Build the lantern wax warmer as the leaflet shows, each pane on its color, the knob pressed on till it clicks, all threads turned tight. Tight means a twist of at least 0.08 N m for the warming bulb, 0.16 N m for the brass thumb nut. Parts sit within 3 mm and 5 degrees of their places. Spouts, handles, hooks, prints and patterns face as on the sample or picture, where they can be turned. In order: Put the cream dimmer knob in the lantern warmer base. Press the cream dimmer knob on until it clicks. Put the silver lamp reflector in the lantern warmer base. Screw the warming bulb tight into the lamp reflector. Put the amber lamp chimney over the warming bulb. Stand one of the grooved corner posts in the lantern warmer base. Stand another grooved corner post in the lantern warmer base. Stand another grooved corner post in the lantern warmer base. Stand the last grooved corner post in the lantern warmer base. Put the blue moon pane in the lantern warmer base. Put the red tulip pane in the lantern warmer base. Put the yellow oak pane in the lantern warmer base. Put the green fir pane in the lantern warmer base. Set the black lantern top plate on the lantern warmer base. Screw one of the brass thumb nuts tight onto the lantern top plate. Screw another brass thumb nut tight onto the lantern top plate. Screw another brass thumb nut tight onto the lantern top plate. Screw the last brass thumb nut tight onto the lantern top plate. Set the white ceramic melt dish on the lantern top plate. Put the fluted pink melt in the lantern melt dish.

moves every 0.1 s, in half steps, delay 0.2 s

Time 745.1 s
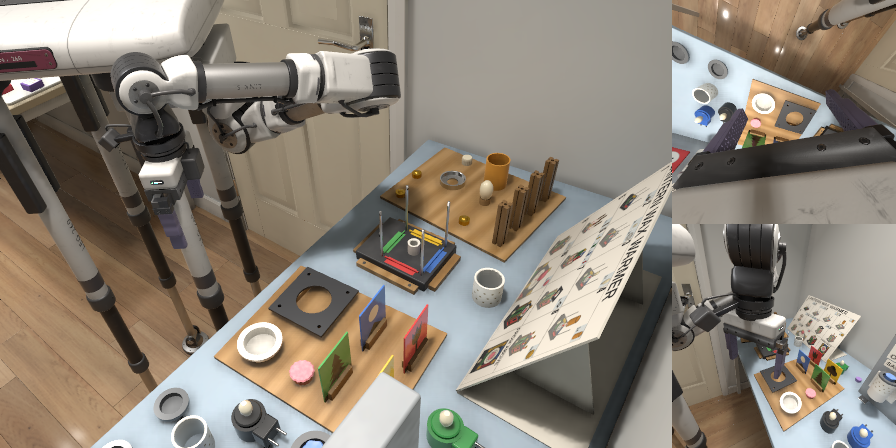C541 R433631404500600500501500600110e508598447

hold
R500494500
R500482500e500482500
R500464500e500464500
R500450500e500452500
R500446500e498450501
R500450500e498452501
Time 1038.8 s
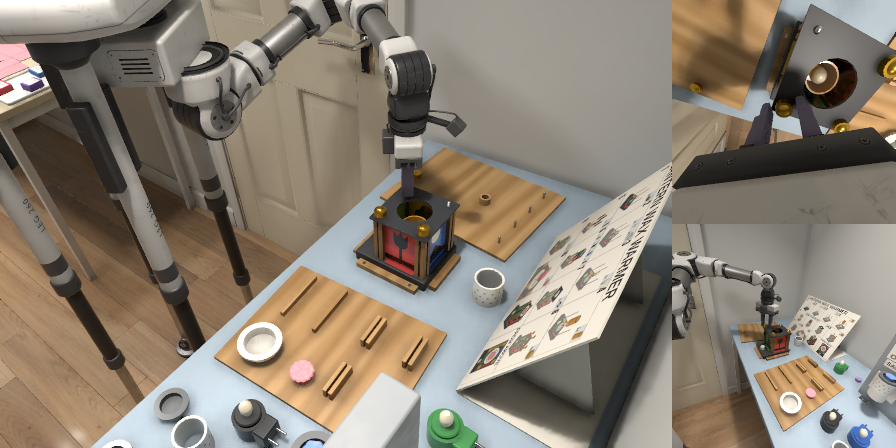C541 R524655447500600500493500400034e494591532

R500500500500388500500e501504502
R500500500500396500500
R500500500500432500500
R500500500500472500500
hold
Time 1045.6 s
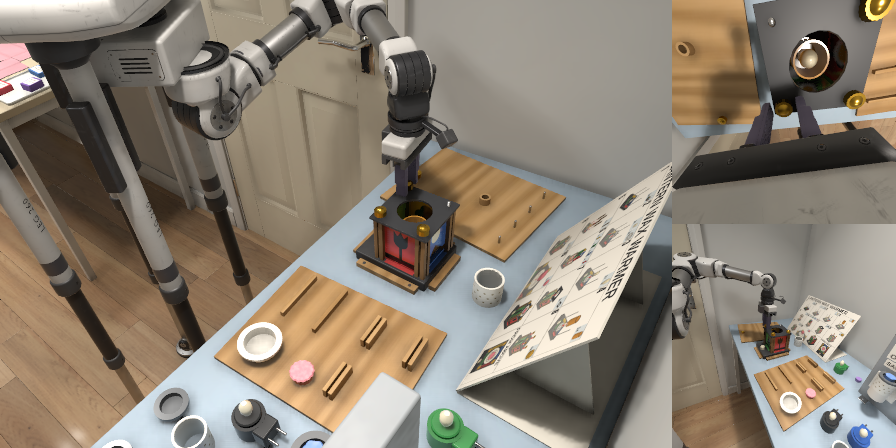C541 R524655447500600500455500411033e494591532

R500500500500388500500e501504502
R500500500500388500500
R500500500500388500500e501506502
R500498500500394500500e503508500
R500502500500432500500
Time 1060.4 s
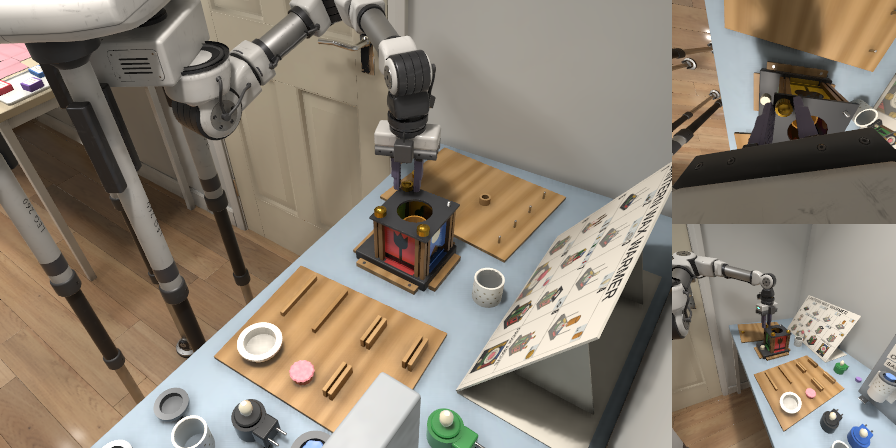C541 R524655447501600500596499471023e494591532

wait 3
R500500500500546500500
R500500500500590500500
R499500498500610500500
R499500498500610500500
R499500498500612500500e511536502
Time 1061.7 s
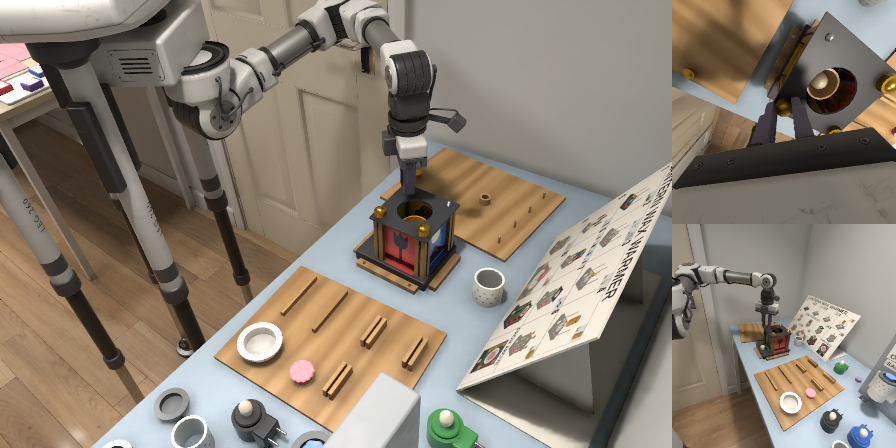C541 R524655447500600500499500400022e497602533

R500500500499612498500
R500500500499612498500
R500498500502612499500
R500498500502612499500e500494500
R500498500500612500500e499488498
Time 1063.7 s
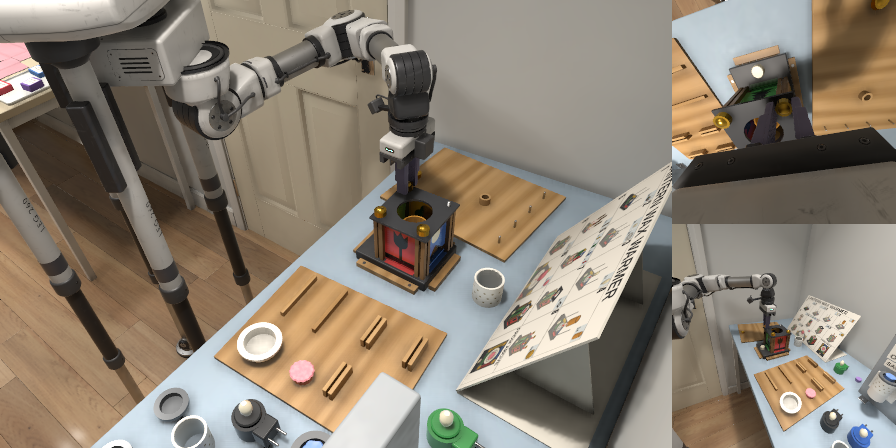C541 R524655447500600500563500578022e500613533

R500500500500500500512
hold
hold
hold
hold
hold
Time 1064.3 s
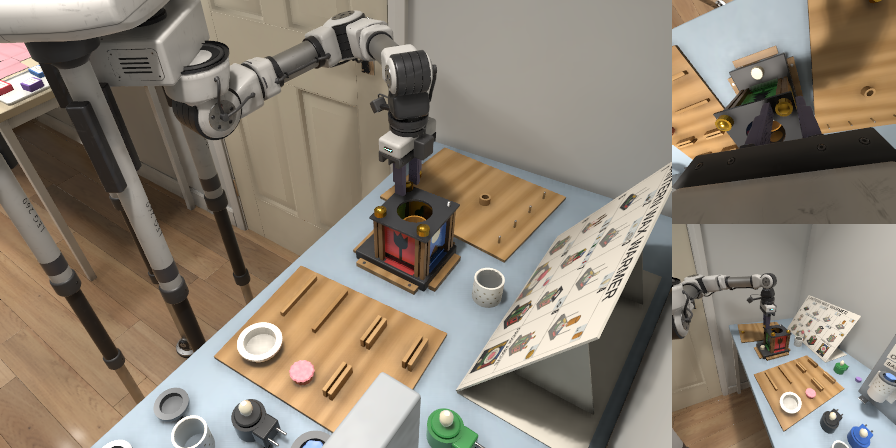C541 R524655447500600500567500574034e500613533

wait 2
R500484500e499484498
R500470500500498500505e494462502
R502460509499488498500e488456504
R505464519500474500500
R508478534500452500500
R512494546500434500500
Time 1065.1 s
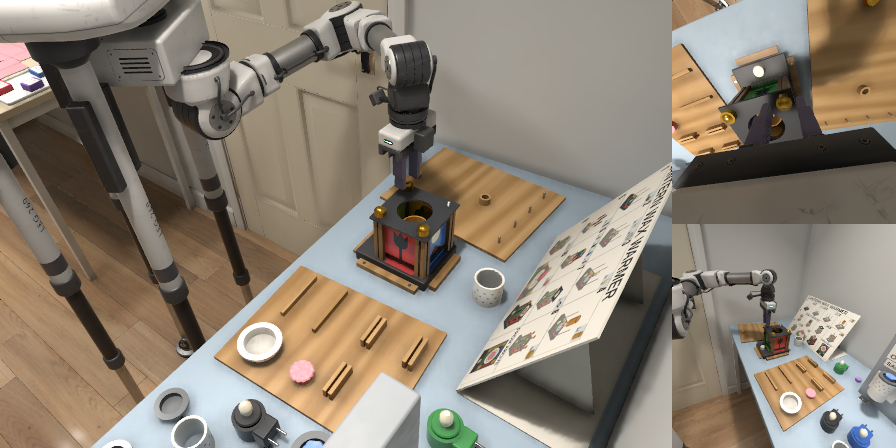C541 R524650447500600500565500576034e499607533

R513506553500422500500
R512514556500420500500
R512520556500420500500
R514524555501420502500
R514528555501418502500
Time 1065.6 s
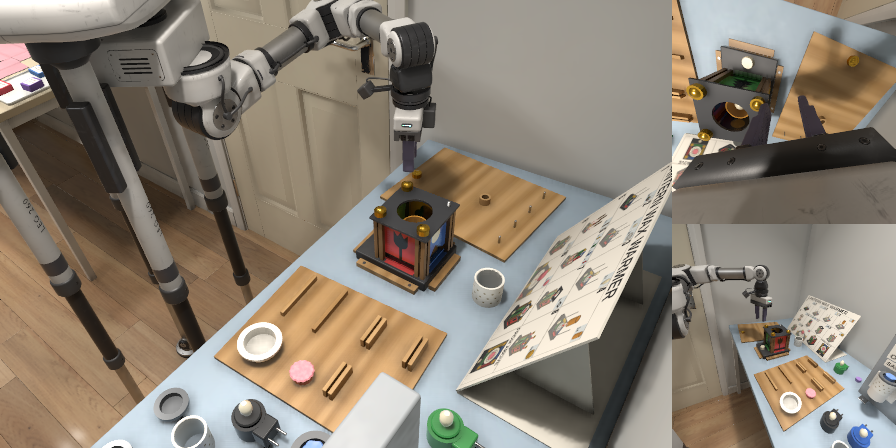C541 R527649459501600500514500599039e491604541

R514532555500418500500
R512532556500418500500
R514532555500420500500
R514532555500420500500
R514532555500420500500
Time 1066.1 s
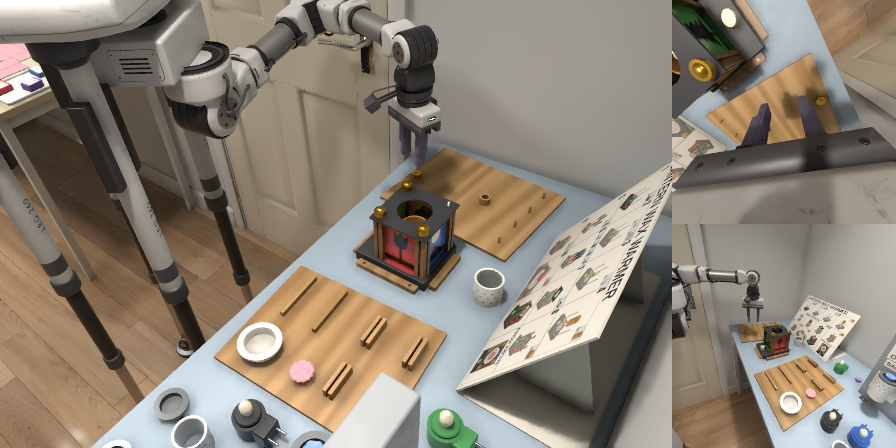C541 R530656473500600500445500583039e481603549

R514532555500418500500
R514532555500418500500
R513532553500420500500
R513532553500424500500
R509536541500440500500
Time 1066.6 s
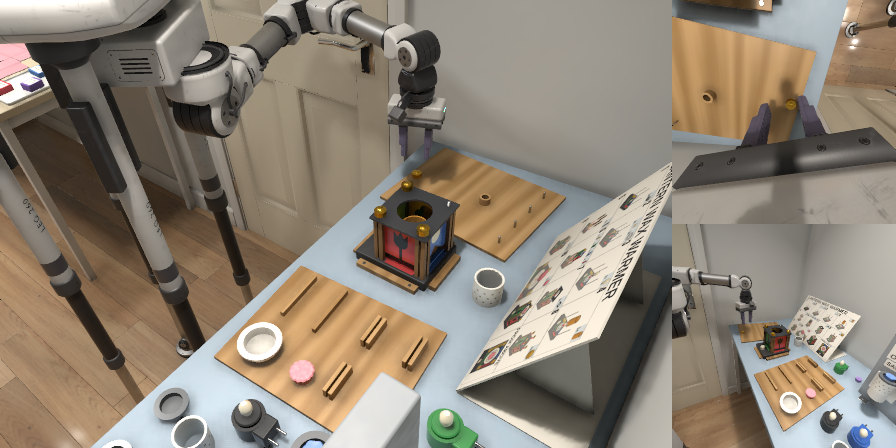C541 R533663486500600500406500533039e472604555

R506540528500458500500
R505540514502478499500
R502532506
R500518500500500500500
hold
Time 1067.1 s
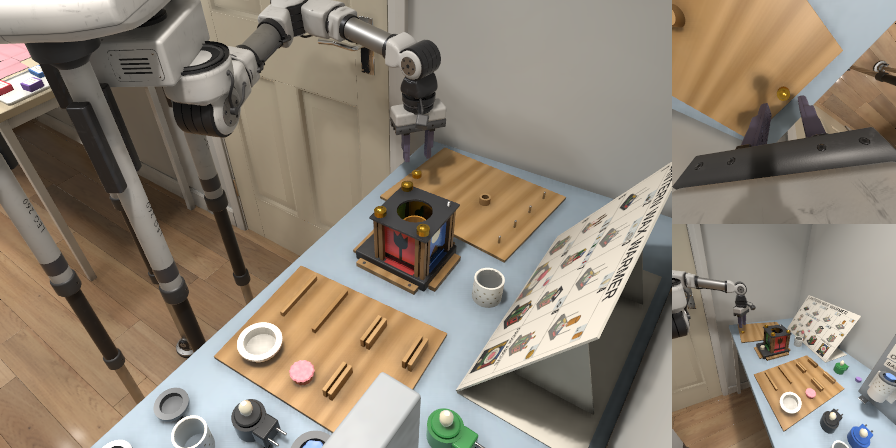C541 R535673496500600500402500481039e468607557

hold
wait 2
R500510500
R500522500
R500536500
R500540500
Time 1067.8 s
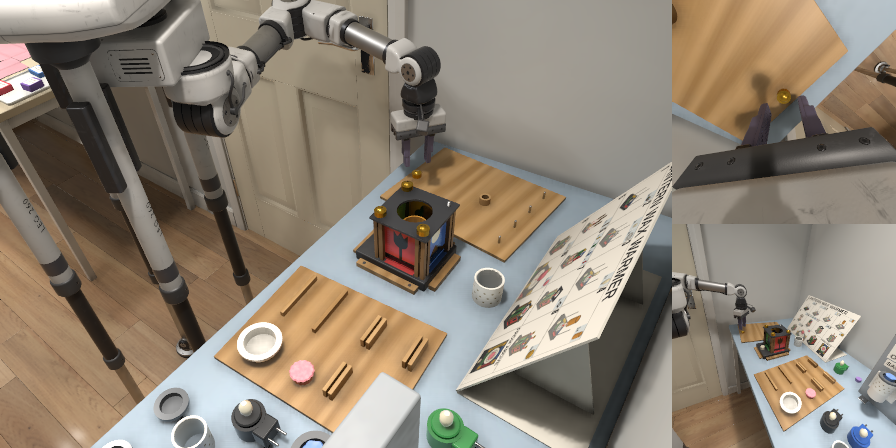C541 R535677497500600500402500480039e468608557

R500536500
R500526500
R500514500
R500504500
hold
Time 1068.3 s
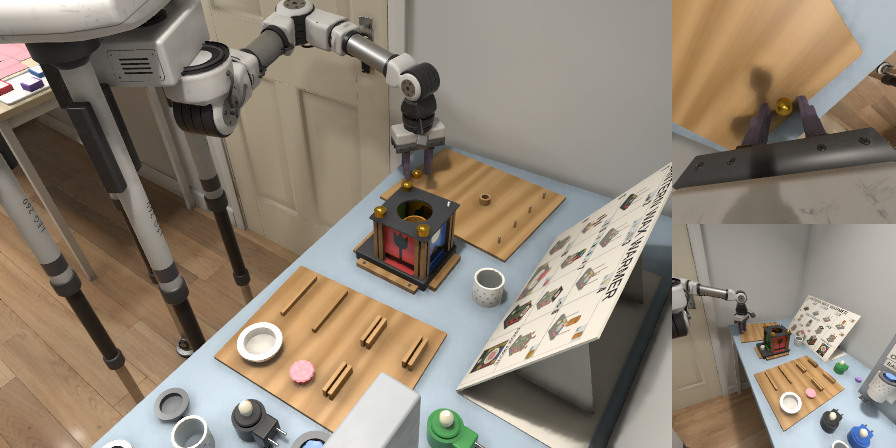C541 R535685497500600500402500480039e469612557

R500500500500500500461
R500500500
hold
hold
hold
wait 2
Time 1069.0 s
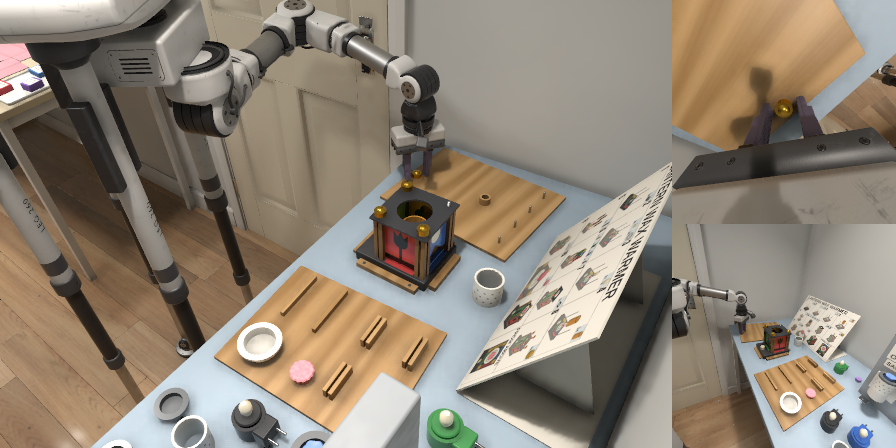C541 R535686497500600500402500480028e469613557

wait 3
R500484500
R500466500
R501446494500494500500
R501440484500482500500
R503444465500460500500
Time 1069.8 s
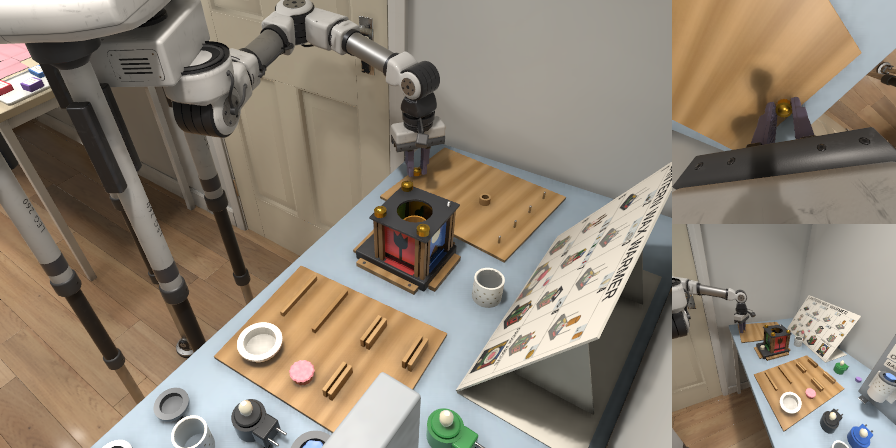C541 R535683497500600500402500480022e469611557

R504454446500440500500
R505460431501426502500e546474468
R506460425500420500500
R506460425500418500500
R507460427500418500500
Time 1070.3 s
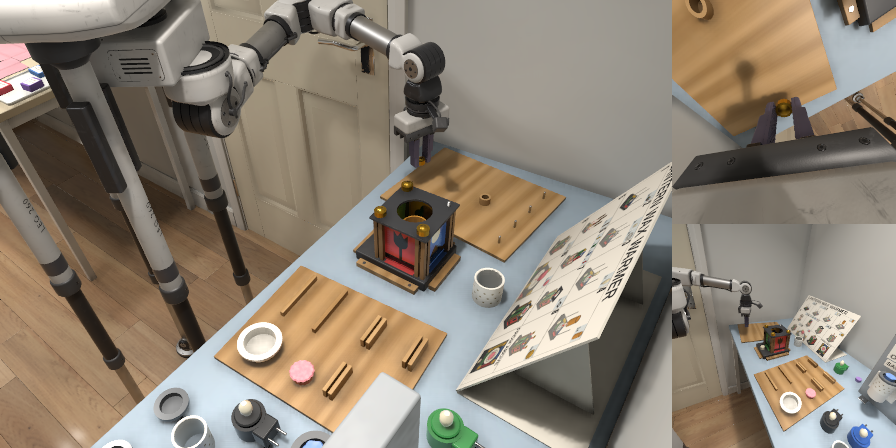C541 R536671488500600500414500450022e475603553

R506460425498418501500
R506460425498418501500
R506458425500416500500e539466448
R506458425500416500500e543486450
R506460425500416500500e542498453
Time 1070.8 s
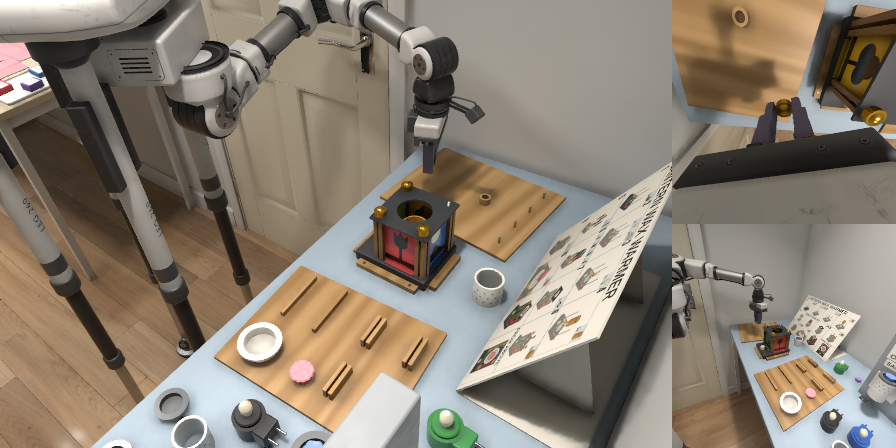C541 R538659467500600500475499403022e486593541

R507460427500418500500e544504449
R507460427500418500500e538490444
R506460425500418500500e539496443
R507462430500422500500e534490442
R506466435500428500500e526484445
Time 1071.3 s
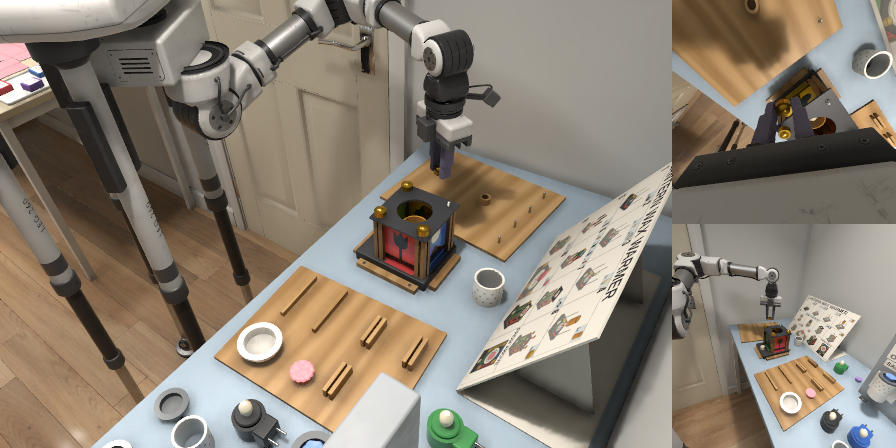C541 R540649448500600499546500411022e497591528

R505482451500444500500e520494457
R502498466500460500500e521516474
R502516483500478500500e516526491
R501524494
R499518498
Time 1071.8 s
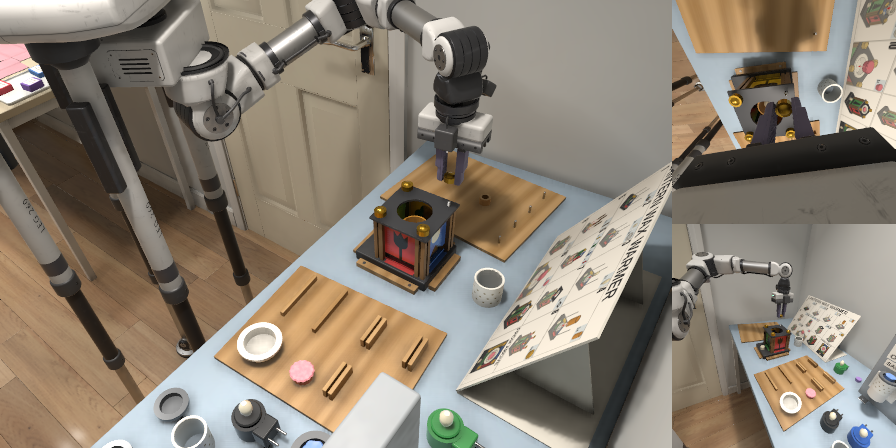C541 R542642434500600500586500449022e504590516

hold
R500500500
hold
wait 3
R500510500
R500520500
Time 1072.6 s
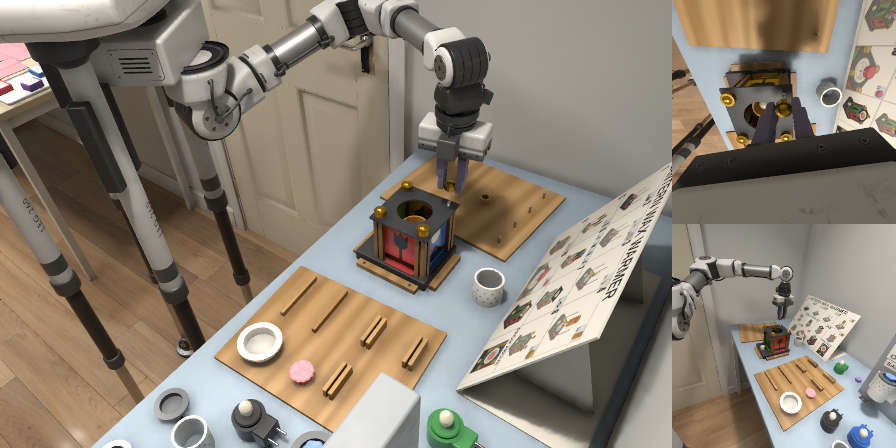C541 R542646433500600500588500452022e506592516

R501528502
R501528502499496498500
R501522502500486500500
R498512501500474500500
R499506498500468500500
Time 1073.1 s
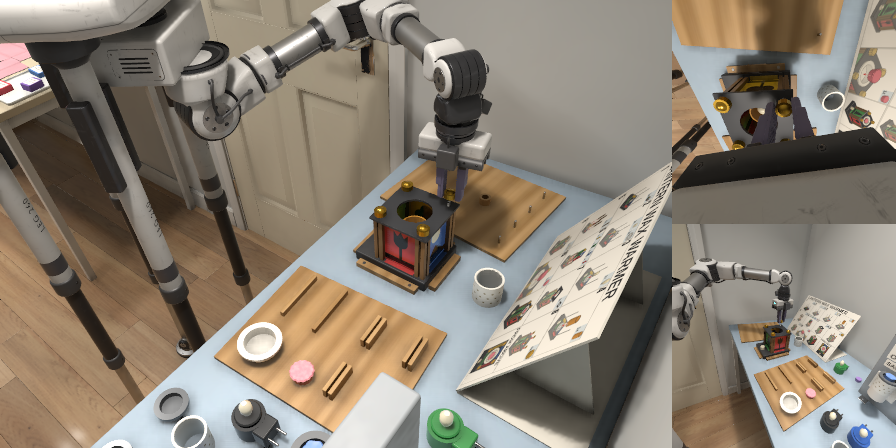C541 R542651433500600499588499453022e506594516

R499504498500466500500
R500504500500466500500
R500504500500466500500
R500504500500466500500
R500506500500470500500
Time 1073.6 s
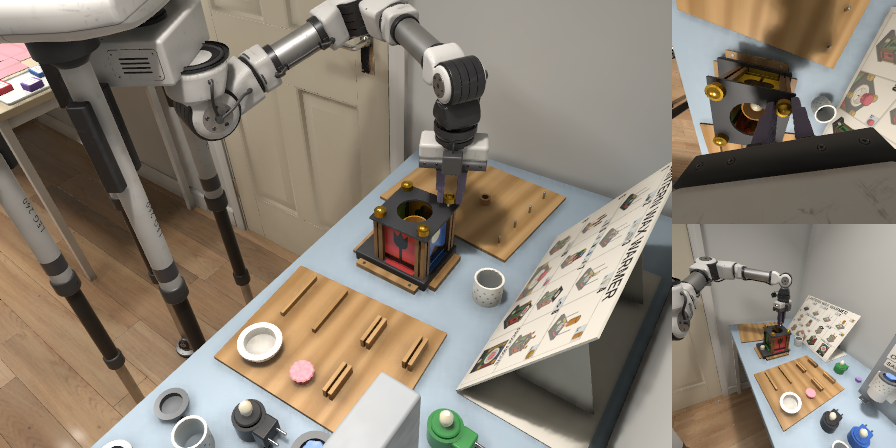C541 R542653433501600500598499481022e506593516

R500508500500480500500
R500510500
R500508500500498500500
hold
hold
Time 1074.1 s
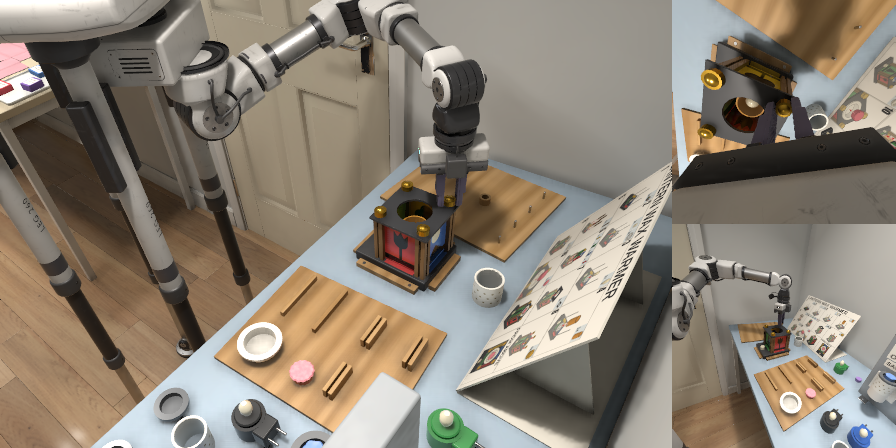C541 R542654433501600500600499499022e505592516

R501506502500544500500
R501506502500590500500e508530504
R500506500500614500500
R500504500500616500500
R500504500500616500500
R500504500500616500500
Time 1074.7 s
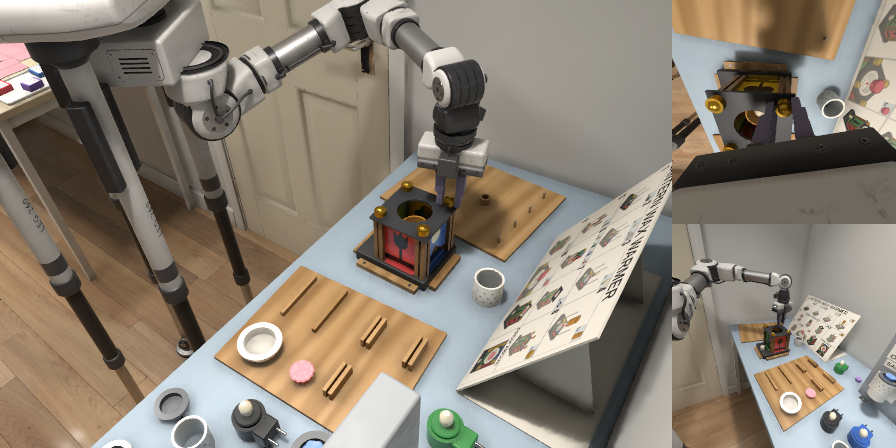C541 R542654433500600500588499453022e507596517

R500504500500616500500
R500504500499616498500
R501504502499616498500
R501504502500616500500
R501504502502616499500e506528501
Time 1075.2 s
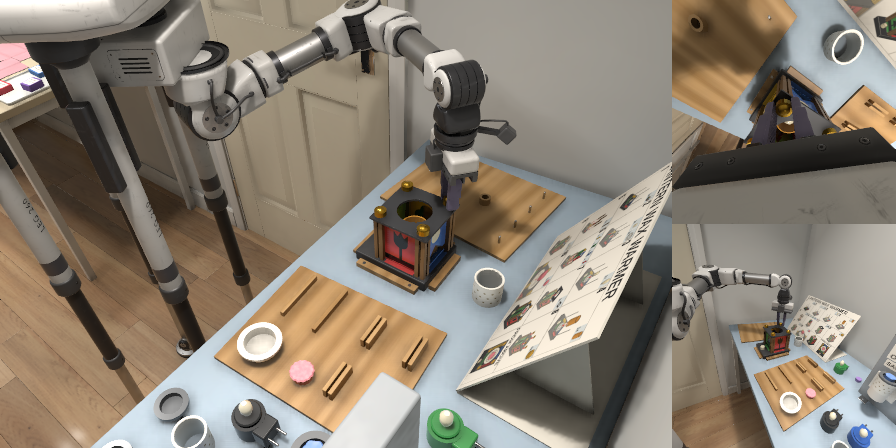C541 R542655433500600500518500402022e508602517

R501504502502616499500
R501504502500616500500
R501504502500616500500
R501504502502616499500
R501504502502616499500
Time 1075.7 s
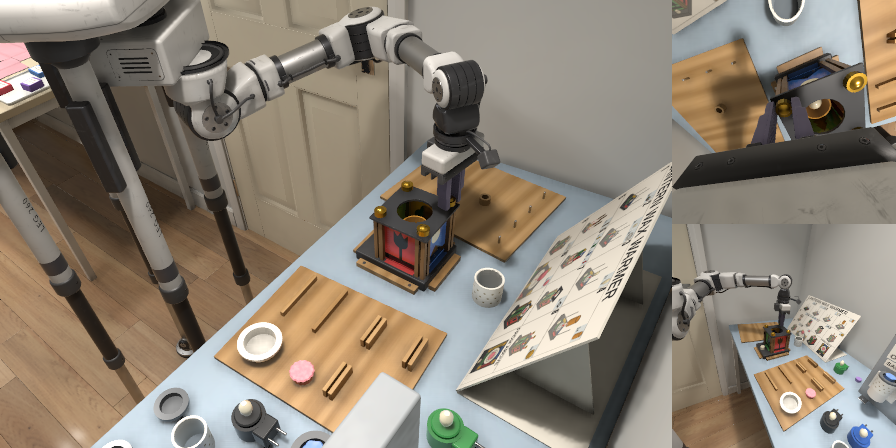C541 R542655433501600500426500432022e509607517

R501504502502616499500
R501504502500616500500
R501504502500616500500
R501504502502616499500
R501504502502616499500e497486502
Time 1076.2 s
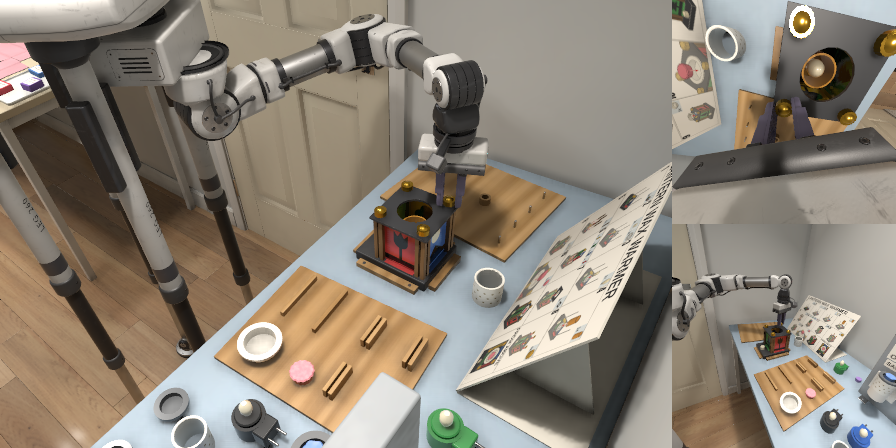C541 R542655433500600500407500536022e510610517

R501504502502616499500
R501504502500616500500
R501504502500616500500
R501502502500616500500
R501502502500616500500
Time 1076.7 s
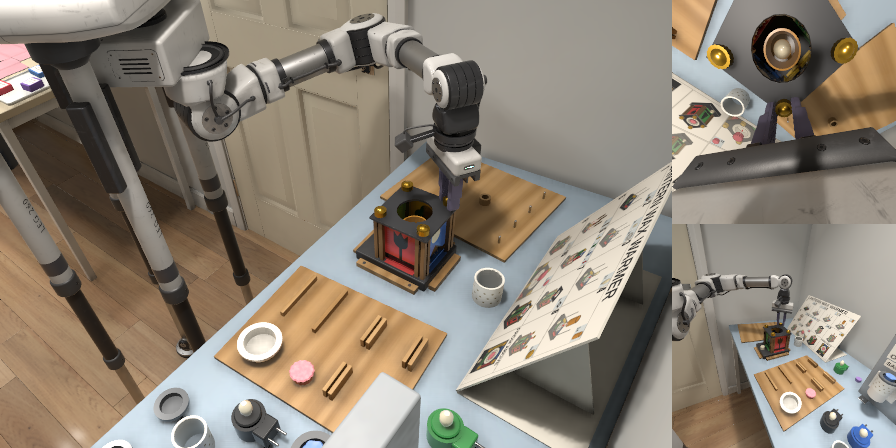C541 R542655433500600500480500598022e510610517

R503502500502616499500
R503502500500608497512
R503502500499572498500
R501502502500530500500
hold
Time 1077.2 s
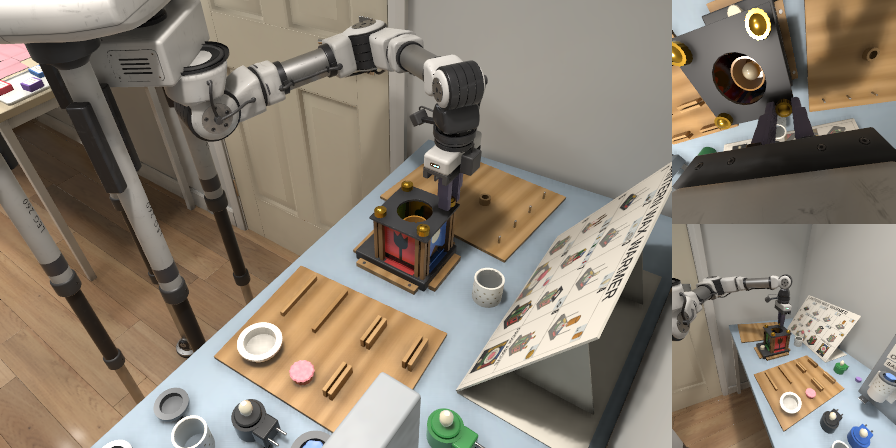C541 R542655433501600500571500571022e510613516

hold
hold
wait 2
R500502500500456500500
R500500500500412500500
R500500500500390500500
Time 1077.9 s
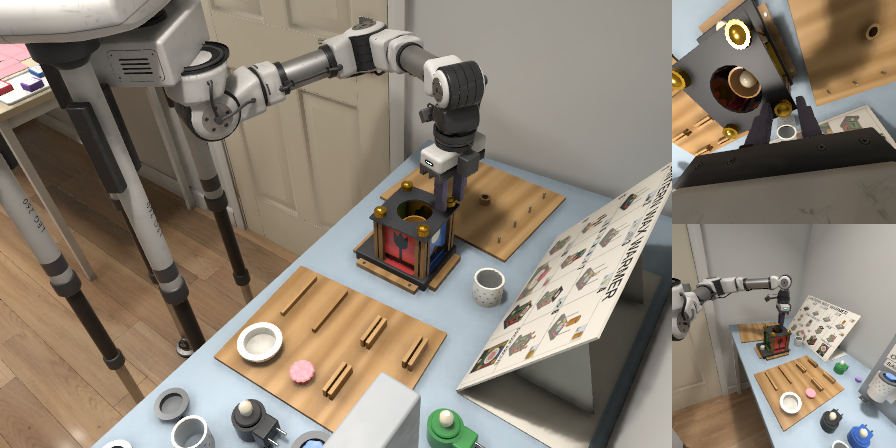C541 R542655433500600500579500561034e510613516

R502500499498390501500
R500500500498388501500
R500500500500388500500e498490501
R500500500500388500500
R500500500500388500500
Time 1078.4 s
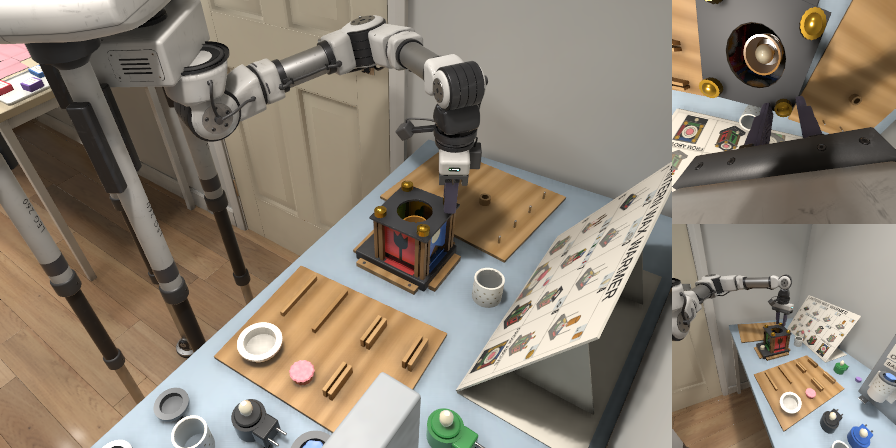C541 R542655433500600500504500600034e510610517

R500500500500388500500
R500500500500388500500
R500500500498388501500
R500500500498388501500
R500500500500388500500e497488502
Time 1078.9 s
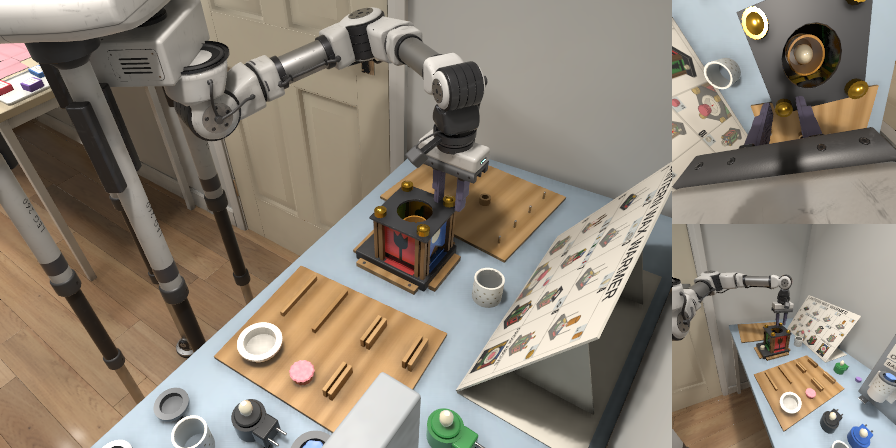C541 R542655433501600500425500566034e509606517

R500500500500388500500
R500500500500388500500
R500500500500386500500
R500500500500386500500
R500500500500388500500
